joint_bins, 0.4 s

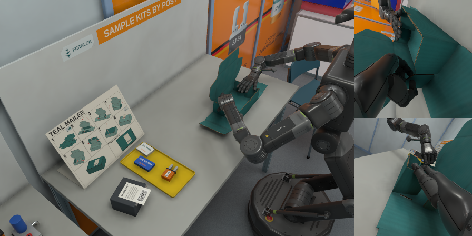R joints 59 43 -80 71 145 -61 -88, 448 -119 10, -16 49 -86, 7 87 48, 30, tips 57 103 75, 27 143 97, 4 153 102, -17 144 98, -40 127 80. L joints 45 45 -53 99 77 -46 -65, 514 133 46, 54 -8 -84, 2 100 -8, 0, tips 16 -38 105, 19 -52 108, 6 -45 63, -10 -43 56, -22 -42 51. Torso joints 327. Base. Camera -64 1311 1125, 45 -60 -66, -81 -58 -2

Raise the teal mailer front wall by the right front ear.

128 127 128 127 128 127 129 81 128 127 128 128 128 128 128 128 128 128 128 128 128 125 131 128 128 129 128 128 128 128 0 128 129 129 128 126 130 128 128 128 128 128 128 128 128 128 128 128 128 128
